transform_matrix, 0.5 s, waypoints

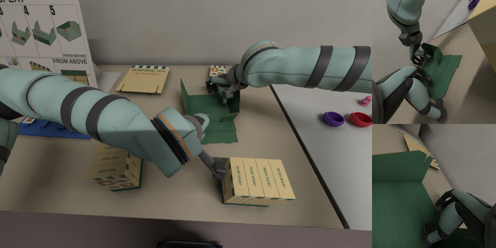R 657 -72 2, 3 6 -100, 86 51 6, 30, tips 12 10 91, 13 68 91, 6 37 63. L 494 -19 8, 13 -5 -99, -93 34 -14, 30, tips 13 -10 91, 13 -69 91, 5 -37 62. Base. Head 3 29. Camera 295 4 326, 61 4 -79, 4 -100 -2
right matrix: -0.513 0.858 0.035 0.657 0.858 0.511 0.061 -0.072 0.034 0.061 -0.998 0.002; gripper: 0.030; thumb: 0.012 0.010 0.091; index: 0.013 0.068 0.091; middle: 0.006 0.037 0.063
left matrix: -0.348 -0.928 0.133 0.494 -0.938 0.345 -0.046 -0.019 -0.003 -0.140 -0.990 0.008; gripper: 0.030; thumb: 0.013 -0.010 0.091; index: 0.013 -0.069 0.091; middle: 0.005 -0.037 0.062
base: 0.000 0.000 0.000
head: 0.049 0.498

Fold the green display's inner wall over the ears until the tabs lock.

right matrix: -0.511 0.859 0.039 0.657 0.859 0.508 0.067 -0.072 0.038 0.068 -0.997 -0.009; gripper: 0.034; thumb: 0.016 0.006 0.092; index: 0.013 0.069 0.091
left matrix: -0.344 -0.930 0.131 0.501 -0.939 0.341 -0.045 -0.018 -0.003 -0.139 -0.990 -0.002; gripper: 0.029; thumb: 0.013 -0.010 0.090; middle: 0.005 -0.037 0.063
